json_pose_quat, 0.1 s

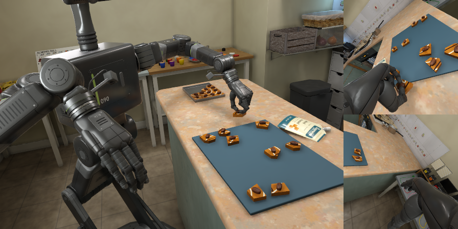R 400 -267 1133, 0 0 -100, 100 0 0, 96, tips 15 -12 123, 21 106 124, 4 106 125, -13 107 122, -28 104 102. L 358 415 968, 1 -1 -100, -95 32 -1, 3, tips 18 -33 107, 19 -57 109, 7 -45 63, -10 -42 56, -22 -41 51. Base. Camera 781 -538 1458, -58 69 -42, 79 60 -10
{"right": {"position": [0.400, -0.267, 1.133], "rotation": [0.001, -0.707, -0.707, 0.000], "gripper": 0.096, "thumb": [0.015, -0.012, 0.123], "index": [0.021, 0.106, 0.124], "middle": [0.004, 0.106, 0.125], "ring": [-0.013, 0.107, 0.122], "little": [-0.028, 0.104, 0.102]}, "left": {"position": [0.358, 0.415, 0.968], "rotation": [0.000, 0.585, -0.811, 0.004], "gripper": 0.003, "thumb": [0.018, -0.033, 0.107], "index": [0.019, -0.057, 0.109], "middle": [0.007, -0.045, 0.063], "ring": [-0.010, -0.042, 0.056], "little": [-0.022, -0.041, 0.051]}, "base": [0.000, 0.000, 0.000]}

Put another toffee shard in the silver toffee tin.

{"left": {"position": [0.322, 0.459, 0.968], "rotation": [0.001, 0.701, -0.713, 0.001], "gripper": 0.000, "thumb": [0.018, -0.041, 0.103], "index": [0.020, -0.048, 0.103], "middle": [0.007, -0.045, 0.062], "ring": [-0.011, -0.042, 0.056], "little": [-0.021, -0.041, 0.051]}}
